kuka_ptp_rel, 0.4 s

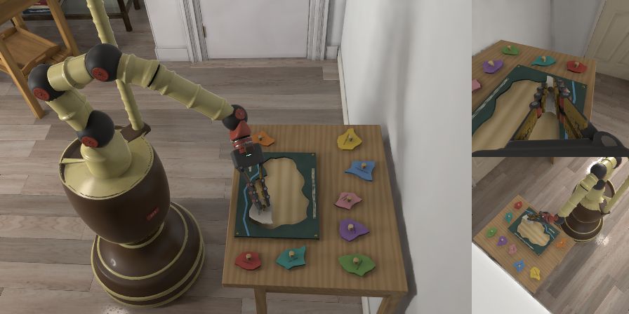R joints -33 -23 81 67 110 -51 110, 633 155 74, 70 -41 -58, -50 -86 1, 13. Torso joints 46. Camera 1145 -432 1239, -46 45 -77, 76 65 -8

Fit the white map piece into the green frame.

PTP_REL {A1 0.25, A2 0.15, A3 0.68, A4 0.04, A5 -0.40, A6 0.90, A7 1.17}
GRIP(0.0)
